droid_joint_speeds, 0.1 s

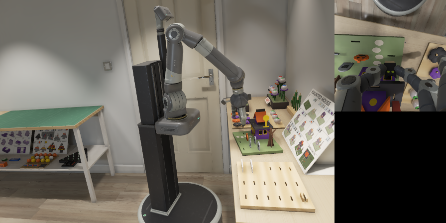R joints 37 4 48 133 -10 45 -114, 440 86 102, 9 8 -99, -38 93 4, 14, tips 0 -20 175, 30 104 173, 0 18 178, -30 95 176. Torso joints 659. Base. Camera 685 -1289 649, -45 84 -31, 89 43 -12

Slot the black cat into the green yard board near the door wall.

[0.31, 0.49, 0.47, 0.08, -0.67, -0.40, 0.84, 1.00, 0.000, 0.000, 0.000, 0.000, 0.000, 0.000, 0.000, 0.000, 0.000, 0.000, 0.000, 0.000, -0.006, 0.000, 0.000, 0.00]
